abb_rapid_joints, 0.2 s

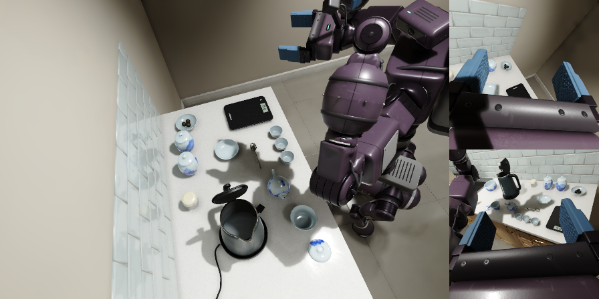R joints 68 38 -4 139 -99 67 28, 420 -41 459, 24 96 -10, 97 -25 -5, 94. L joints 42 92 41 127 -111 93 56, 418 415 599, 98 14 -12, 16 -96 21, 94. Torso joints 223. Camera 209 951 981, 39 -40 -83, -84 -53 -13
T_ROB_R: MoveAbsJ [68.2,38.4,-3.9,138.9,-99.5,66.8,27.9], vmax, fine, tool0;
T_ROB_R: g_MoveTo 94.0;
T_ROB_L: MoveAbsJ [42.0,91.8,40.7,126.8,-110.8,92.9,56.4], vmax, fine, tool0;
T_ROB_L: g_MoveTo 94.0;
Set_torso [222.7];

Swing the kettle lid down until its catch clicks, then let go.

T_ROB_R: MoveAbsJ [68.3,38.4,-3.9,138.8,-99.5,66.8,28.0], vmax, fine, tool0;
T_ROB_L: MoveAbsJ [40.7,91.7,41.1,125.9,-109.3,95.1,52.7], vmax, fine, tool0;
